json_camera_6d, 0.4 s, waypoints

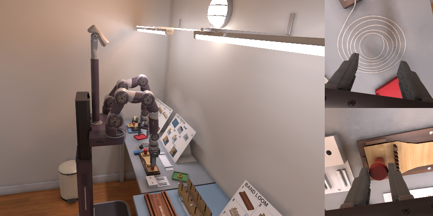R -69 400 1643, -6 94 32, -30 -32 90, 33. L -167 244 2003, -8 94 32, -95 -17 27, 68. Base. Camera 992, 7 -94 -32
{"right": {"position": [-0.069, 0.400, 1.643], "rotation": [-0.951, 0.044, -0.306, -0.303, -0.324, 0.896], "gripper": 0.033}, "left": {"position": [-0.167, 0.244, 2.003], "rotation": [-0.305, 0.287, -0.908, -0.949, -0.167, 0.266], "gripper": 0.068}, "base": [0.000, 0.000, 0.000]}

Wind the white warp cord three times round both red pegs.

{"right": {"position": [-0.045, 0.379, 1.578], "rotation": [-0.951, 0.038, -0.307, -0.302, -0.321, 0.897], "gripper": 0.000}, "left": {"position": [-0.168, 0.244, 2.003], "rotation": [-0.299, 0.289, -0.909, -0.951, -0.166, 0.260], "gripper": 0.028}, "base": [0.000, 0.000, 0.000]}
